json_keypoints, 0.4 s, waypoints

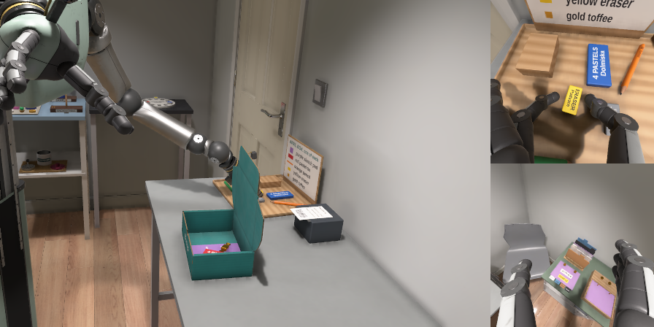R 412 -578 560, 61 -61 -50, -51 -79 34, 126, tips 0 -75 145, 23 74 147, 0 74 147, -23 74 147. L 606 483 21, 60 38 -71, 50 -87 -4, 38, tips 0 28 144, 23 -103 129, 0 -28 147, -23 -102 129. Base. Camera 635 -1045 695, -5 94 -35, 99 8 8
{"right": {"points": [338.2, -504.8, 619.5, 449.0, -520.9, 534.6, 374.1, -636.0, 584.5], "thumb": [0.0, -75.3, 145.1], "index": [23.0, 73.7, 146.7], "middle": [0.0, 73.7, 146.7], "ring": [-23.0, 73.7, 146.7]}, "left": {"points": [534.5, 437.2, 106.1, 620.9, 457.3, 20.2, 591.9, 508.0, 22.6], "thumb": [0.0, 28.4, 144.5], "index": [23.0, -102.6, 128.8], "middle": [0.0, -27.8, 146.5], "ring": [-23.0, -102.3, 129.4]}, "base": [0.0, 0.0, 0.000]}

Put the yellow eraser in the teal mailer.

{"right": {"points": [338.5, -503.9, 619.8, 449.4, -520.0, 535.0, 374.5, -635.1, 584.8], "index": [23.0, 73.6, 146.8], "middle": [0.0, 73.6, 146.8], "ring": [-23.0, 73.6, 146.8]}, "left": {"points": [534.7, 437.5, 105.6, 616.9, 464.0, 19.3, 594.7, 502.7, 21.6], "thumb": [0.0, 21.1, 145.2], "index": [23.0, -102.7, 128.8], "middle": [0.0, -19.5, 146.5], "ring": [-23.0, -101.9, 129.8]}, "base": [0.0, -0.1, 0.000]}
